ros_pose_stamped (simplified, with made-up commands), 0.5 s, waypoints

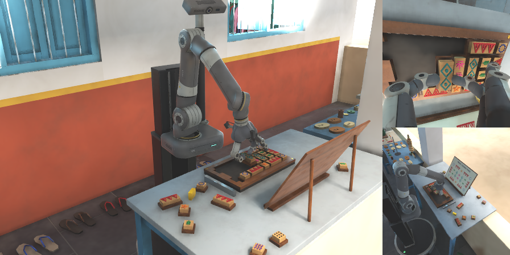R 429 91 954, -4 23 -97, -16 96 23, 24, tips 0 -26 158, 30 102 174, 0 22 160, -30 98 175. Base. Camera 1534 -842 1652, -80 47 -36, 51 86 -2
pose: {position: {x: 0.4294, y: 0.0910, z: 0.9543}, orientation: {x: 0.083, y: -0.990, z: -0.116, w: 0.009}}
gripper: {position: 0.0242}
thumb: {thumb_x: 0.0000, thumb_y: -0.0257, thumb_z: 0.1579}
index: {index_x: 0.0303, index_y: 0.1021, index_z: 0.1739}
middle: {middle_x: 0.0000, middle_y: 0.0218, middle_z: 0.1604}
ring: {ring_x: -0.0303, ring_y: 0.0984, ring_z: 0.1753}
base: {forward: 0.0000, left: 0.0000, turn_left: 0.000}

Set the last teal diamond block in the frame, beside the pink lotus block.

pose: {position: {x: 0.4290, y: 0.0906, z: 0.9340}, orientation: {x: 0.082, y: -0.989, z: -0.122, w: 0.011}}
gripper: {position: 0.0098}
thumb: {thumb_x: 0.0000, thumb_y: -0.0200, thumb_z: 0.1555}
index: {index_x: 0.0303, index_y: 0.1081, index_z: 0.1697}
middle: {middle_x: 0.0000, middle_y: 0.0130, middle_z: 0.1565}
ring: {ring_x: -0.0303, ring_y: 0.0983, ring_z: 0.1754}
